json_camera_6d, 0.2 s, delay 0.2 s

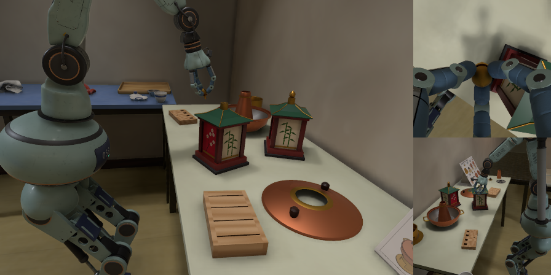R -11 -177 960, 23 86 45, 44 32 -84, 16, tips 0 -16 146, 13 8 146, -15 8 146. Base. Camera 411, 5 -93 -37
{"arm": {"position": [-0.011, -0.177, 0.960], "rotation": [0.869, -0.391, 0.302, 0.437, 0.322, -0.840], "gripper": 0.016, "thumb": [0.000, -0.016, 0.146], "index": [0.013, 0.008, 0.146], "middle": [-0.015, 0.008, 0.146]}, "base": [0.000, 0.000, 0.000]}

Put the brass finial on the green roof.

{"arm": {"position": [0.030, -0.177, 0.866], "rotation": [0.894, -0.250, 0.373, 0.438, 0.306, -0.845], "gripper": 0.002, "thumb": [0.000, -0.007, 0.142], "index": [0.002, 0.001, 0.140], "middle": [-0.002, 0.002, 0.139]}, "base": [0.000, 0.000, 0.000]}
